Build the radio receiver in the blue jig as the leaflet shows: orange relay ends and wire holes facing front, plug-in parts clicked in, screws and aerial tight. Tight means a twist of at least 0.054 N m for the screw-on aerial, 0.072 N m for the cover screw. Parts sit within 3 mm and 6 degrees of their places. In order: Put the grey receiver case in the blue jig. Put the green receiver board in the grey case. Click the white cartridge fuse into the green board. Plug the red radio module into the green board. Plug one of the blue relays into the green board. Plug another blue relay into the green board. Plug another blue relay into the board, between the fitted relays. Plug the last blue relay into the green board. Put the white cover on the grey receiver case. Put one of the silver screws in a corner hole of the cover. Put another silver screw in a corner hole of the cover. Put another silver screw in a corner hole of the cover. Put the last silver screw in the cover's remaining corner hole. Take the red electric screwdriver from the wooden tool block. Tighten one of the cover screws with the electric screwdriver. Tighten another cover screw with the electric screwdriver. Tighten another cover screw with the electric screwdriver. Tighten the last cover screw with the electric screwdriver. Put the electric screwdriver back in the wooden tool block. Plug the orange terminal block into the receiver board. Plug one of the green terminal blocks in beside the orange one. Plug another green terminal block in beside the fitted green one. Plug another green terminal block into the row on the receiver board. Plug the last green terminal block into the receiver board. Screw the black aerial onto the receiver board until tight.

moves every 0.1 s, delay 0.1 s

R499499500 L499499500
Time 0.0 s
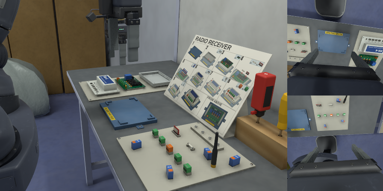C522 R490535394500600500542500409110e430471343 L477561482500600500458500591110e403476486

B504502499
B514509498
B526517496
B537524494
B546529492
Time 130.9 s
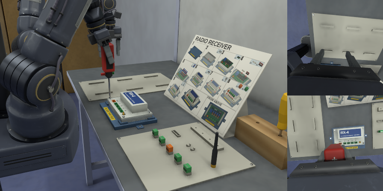C522 R468566499529595512538500408042e473479424 L460574553500600500593500538072e398474529

R500506499
R500508499
hold
hold
R500508498
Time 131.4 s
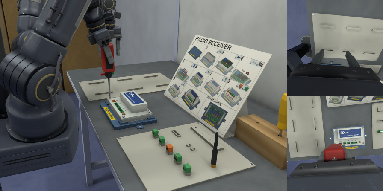C522 R468566500529595511538499408042e473480424 L460574553500600500593500538072e398474529

hold
R500508498
hold
R500508499
hold
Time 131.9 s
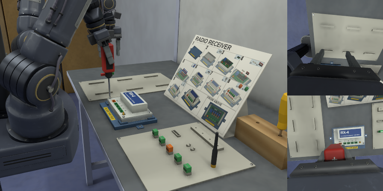C522 R468567500529595512538500408042e473480424 L460574553500600500593500538072e398474529

R500508498
R500508498
hold
hold
R500508499
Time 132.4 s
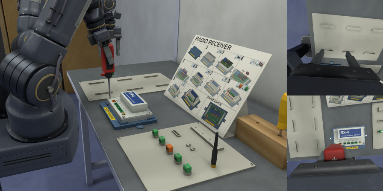C522 R468567500529595512538500408042e473480424 L460574553500600500593500538072e398474529

hold
R500508498
R500508498
hold
hold
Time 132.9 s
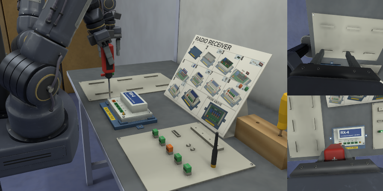C522 R468567500529595512538500408042e473480424 L460574553500600500593500538072e398474529

R500508499
hold
hold
hold
R500508498
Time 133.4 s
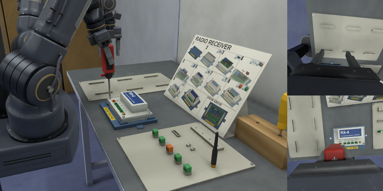C522 R468568500529595511538499408042e473480425 L460574553500600500593500538072e398474529

hold
hold
hold
hold
hold
